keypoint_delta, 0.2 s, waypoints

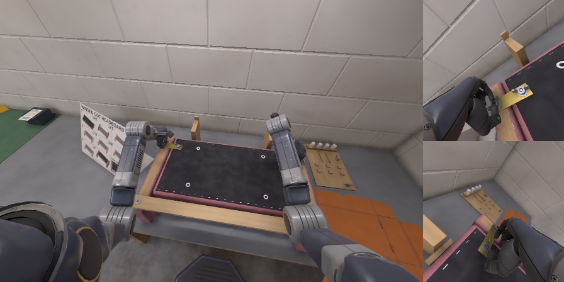R 345 583 423, -1 100 0, 100 1 2, 17, tips 17 24 107, 17 69 108, 6 44 74, -10 40 66, -21 39 60. L -237 607 522, 0 100 1, -10 1 -100, 4, tips 18 -33 106, 19 -59 108, 7 -45 63, -10 -43 56, -22 -42 50. Base. Camera 769, 0 75 67, 100 0 0

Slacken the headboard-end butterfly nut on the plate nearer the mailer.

R499500500506499508496499491t500500500i500500500m500500500r500500499l500500500 L501502500501500503500500494t501496498i501505498m500500500r500500500l500500500 B500500500
